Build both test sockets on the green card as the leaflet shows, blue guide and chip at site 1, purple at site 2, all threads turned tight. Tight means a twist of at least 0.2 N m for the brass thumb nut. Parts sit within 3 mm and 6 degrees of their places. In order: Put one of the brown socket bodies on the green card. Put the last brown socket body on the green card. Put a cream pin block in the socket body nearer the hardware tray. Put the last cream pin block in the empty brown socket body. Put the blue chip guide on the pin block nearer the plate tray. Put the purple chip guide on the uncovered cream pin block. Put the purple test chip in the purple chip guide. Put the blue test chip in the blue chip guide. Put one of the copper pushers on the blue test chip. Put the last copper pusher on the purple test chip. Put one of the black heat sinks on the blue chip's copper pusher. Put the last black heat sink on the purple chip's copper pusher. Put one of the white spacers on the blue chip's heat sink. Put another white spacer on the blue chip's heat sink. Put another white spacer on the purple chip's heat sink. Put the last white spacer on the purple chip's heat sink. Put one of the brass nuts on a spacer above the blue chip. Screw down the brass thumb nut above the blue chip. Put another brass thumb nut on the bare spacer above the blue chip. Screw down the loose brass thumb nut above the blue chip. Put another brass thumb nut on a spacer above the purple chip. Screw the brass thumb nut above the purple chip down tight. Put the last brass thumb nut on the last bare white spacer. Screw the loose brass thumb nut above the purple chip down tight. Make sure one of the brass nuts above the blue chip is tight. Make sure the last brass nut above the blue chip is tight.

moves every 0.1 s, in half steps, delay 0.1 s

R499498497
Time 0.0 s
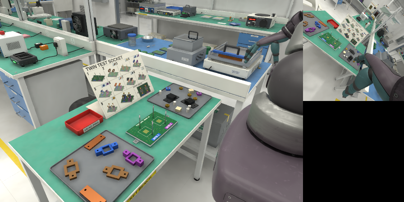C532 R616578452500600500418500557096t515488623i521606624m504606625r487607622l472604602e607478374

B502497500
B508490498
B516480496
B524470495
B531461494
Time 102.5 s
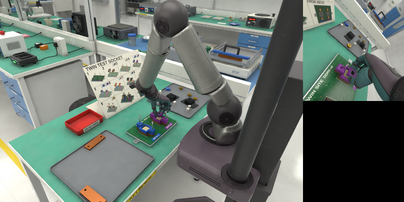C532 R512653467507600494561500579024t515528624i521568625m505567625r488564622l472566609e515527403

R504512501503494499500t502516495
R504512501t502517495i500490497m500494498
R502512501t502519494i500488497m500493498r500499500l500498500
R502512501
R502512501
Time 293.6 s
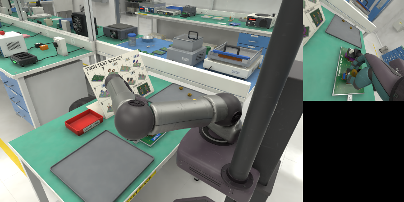C532 R486646452500600501586499551030t520526623i524567624m504575626r490542558l478541552e491578352

Rt498499501i499500501m502496500l500499505
Ri500496500r500500504
R504498501i500497500r500500502l500500503
hold
hold
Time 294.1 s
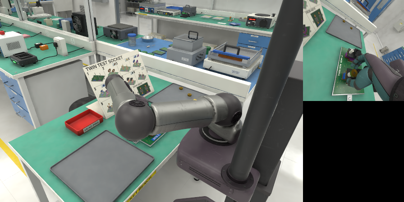C532 R487646452500600501585499552038t516521625i524574625m506573625r490541565l478539559e491578352

R504470501500498500500t500498500i500501500m500501500r500500501
R506444506
R527430526500494500500
R550440552500492500500m500501500e497464527
R571464576500490500500e486470546
R581484588500490500500e479474560
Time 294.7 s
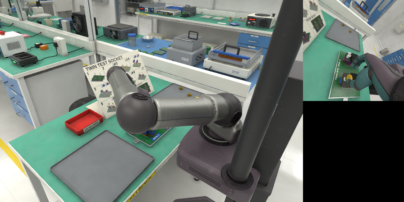C532 R490637456500600501584499554040t515519625i524574625m506574625r490541566l479539559e492573353

R589498595500490500500e475474576
R591502598500490500500e475474582
R592504598500490500500e477474589
R591506596500488500500e481472595
R591510596500488500500
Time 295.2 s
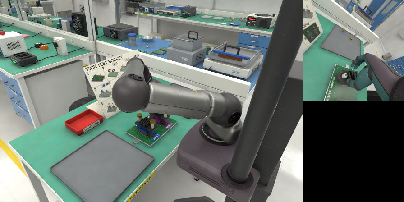C532 R509635477500600500579500561041t515519625i524575625m506575625r490541566l479539559e487566373

R589514595500488500500
R589520597502490501500
R589528595502490501500
R587534595502490501500
R587536595502490501500e517482631
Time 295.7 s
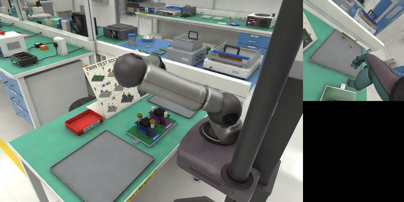C532 R525638494500600500575500566041t515519625i524575625m506575625r490541566l479539559e486560392

R586538594502488501500e525486632
R586540594500488500500
R586540592500488500500
R586540592500490500500
R586540592502490501500
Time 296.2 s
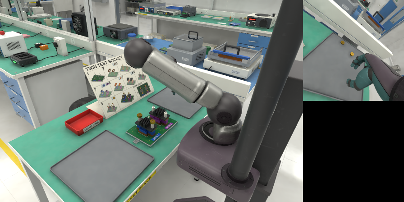C532 R544647515500600499569500573041t515519625i524575625m506575625r490541566l479539559e494556425

R584540593502490501500
R581538590502490501500
R575534582502490501500
R563528569502492501500
R549522553502494501500
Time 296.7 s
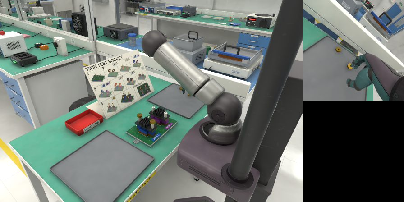C532 R559655532500600499564500577041t515519625i524575625m506575625r490541566l479539559e506556444

R531514532
hold
hold
hold
hold
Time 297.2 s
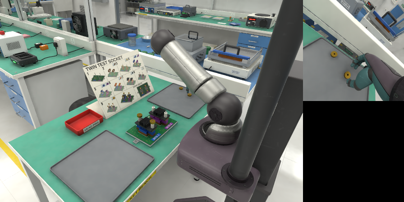C532 R565658539500600500562500579041t515519625i524575625m506575625r490541566l479539559e513557453

hold
hold
R497498497
hold
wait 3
R503514497
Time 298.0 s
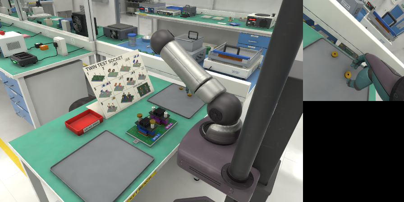C532 R565658539500600500562500579041t515519625i524575625m506575625r490541566l479539559e512557452

R506528496
R506538494
R506538496
R503532497
R501526498
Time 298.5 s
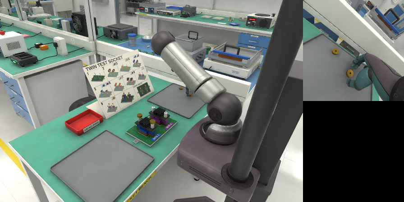C532 R566664539500600500562500579041t515519625i524575625m506575625r490541566l479539559e513559454

R501516498
hold
hold
hold
Rt500512500i500488500m500488500
hold
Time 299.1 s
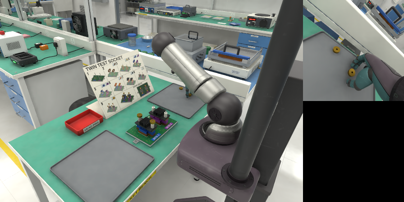C532 R566666539500600500562500579040t515519625i524574625m506575625r490541566l479539559e514561456

Rt500510500i500492500m500492500
Rt501515496i499494498m500494497r500500499l500500499
Rt502526491i498489496m499490495r500500497l501500497
Rt502526491i498488496m499489495
Rt502525491i498487496m499488496r500500497
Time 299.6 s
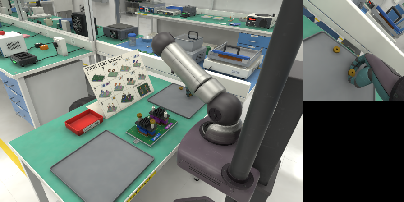C532 R565666539500600500562500579019t515530624i524564625m506564624r490541565l479539558e514561456

Ri498486495m500488495r500500497l501501498
Rt502524491i498487496m500489496l501501498
Rt502522492i498488496m500490496r500500497l500500498
Rt501517494i498490497m500493497l500500498
Rt501516495i499491497r499500497l500500498
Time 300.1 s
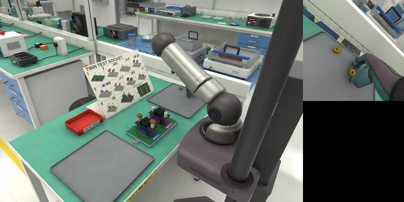C532 R566666539500600500562500579018t515531624i524564625m506563625r491540560l479540554e514561456

R501498498l500501498
R501480498r500501498e491498490
R501456496
R495426490500490500500
R488408474500480500500t502518494i498491497m500492497r499501499l500501499
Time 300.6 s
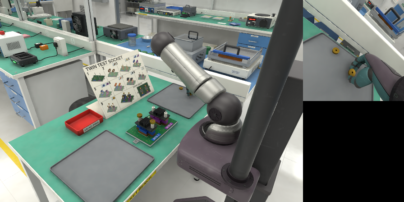C532 R565662539500600500562500579018t515530624i524563625m506563624r490541558l479540552e513560454

R473416446500468500500
R457434419500458500500
R443452397500452500500i498490497r500501499
R438460389500450500500
R436464386500450500500
